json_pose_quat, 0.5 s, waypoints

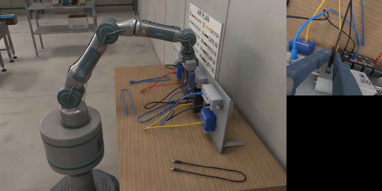R 662 -9 1030, 12 1 -99, -11 99 -1, 17. Base. Camera 414 -1222 1663, 0 87 -50, 100 -1 -1
{"arm": {"position": [0.662, -0.009, 1.030], "rotation": [0.058, -0.056, 0.997, 0.001], "gripper": 0.017}, "base": [0.000, 0.000, 0.000]}

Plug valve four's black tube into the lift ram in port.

{"arm": {"position": [0.653, -0.011, 1.017]}}
